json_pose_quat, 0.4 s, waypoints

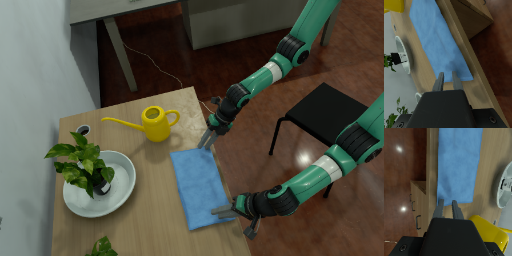R 503 -38 776, 55 8 -83, 83 -2 55, 20. L 525 224 777, 63 -32 -71, -63 32 -71, 20. Base. Camera 597 574 1681, -6 -61 -79, -97 23 -10
{"right": {"position": [0.503, -0.038, 0.776], "rotation": [0.175, 0.674, 0.679, 0.231], "gripper": 0.020}, "left": {"position": [0.525, 0.224, 0.777], "rotation": [0.202, -0.482, 0.788, -0.325], "gripper": 0.020}, "base": [0.000, 0.000, 0.000]}

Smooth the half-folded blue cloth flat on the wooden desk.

{"right": {"position": [0.502, -0.038, 0.775]}, "left": {"position": [0.512, 0.224, 0.776], "rotation": [0.201, -0.483, 0.788, -0.325]}}
